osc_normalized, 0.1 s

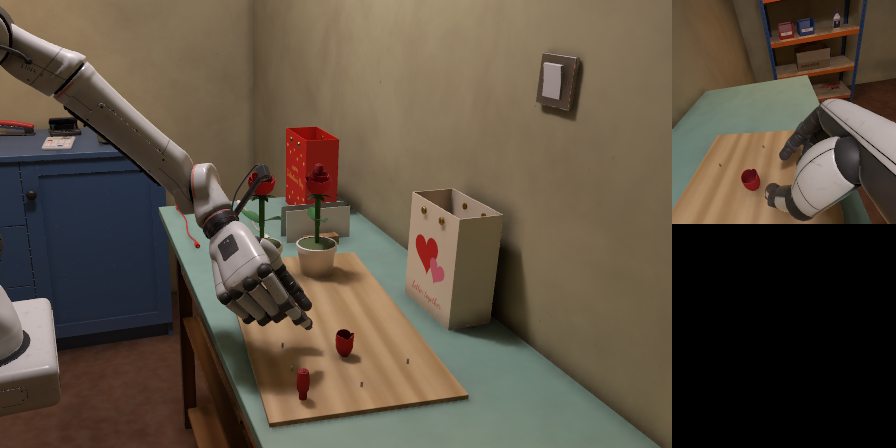R 576 -226 96, 64 -25 -73, -37 -93 0, 23, tips 21 35 176, 21 98 179, 9 62 105, -14 57 94, -30 56 85. Camera 193 -1156 611, 40 85 -33, 91 -42 4

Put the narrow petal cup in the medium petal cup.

[0.007, -0.003, -0.009, 0.000, 0.000, 0.000, 0.66, 0.000, 0.000, 0.000, 0.000, 0.000, 0.000, 0.000, 0.000, 0.000, 0.000, 0.000, 0.000, 0.000, 0.000, 0.000]
